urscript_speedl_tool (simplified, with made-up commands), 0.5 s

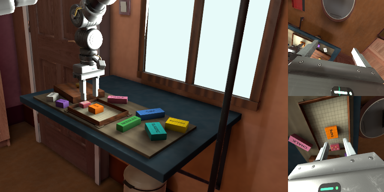R -186 327 885, 0 100 0, -60 0 -80, 46. L -515 69 813, 0 100 0, -91 0 42, 110. Camera 407, 2 34 94, 100 -5 0

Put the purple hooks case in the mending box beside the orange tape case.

right: speedl(in_tool([-0.187, 0.062, 0.011, 0.01, 0.00, -0.29]), a=5)
right: rq_move(147)
left: speedl(in_tool([0.000, 0.001, 0.000, 0.00, 0.00, 0.00]), a=5)
left: rq_move(0)
